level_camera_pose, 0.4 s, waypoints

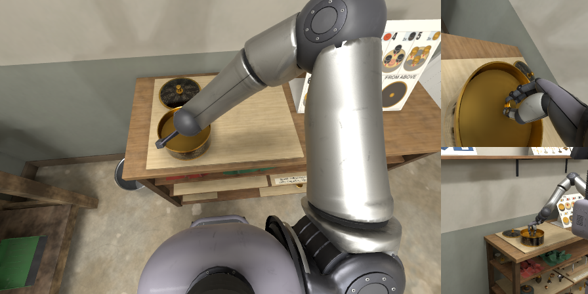R -119 517 317, 1 100 0, -39 0 92, 8, tips 12 28 104, 20 47 105, 5 48 105, -8 36 47. Base. Head -5 64. Camera 592, 0 90 44, 100 0 0
R470629329501600500461500592008t500500500i500500500m500500500r500500500 B500500500 E500500

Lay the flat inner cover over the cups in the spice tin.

R470629329500600500461500592010t500498500i500502500m500502500 B500499500
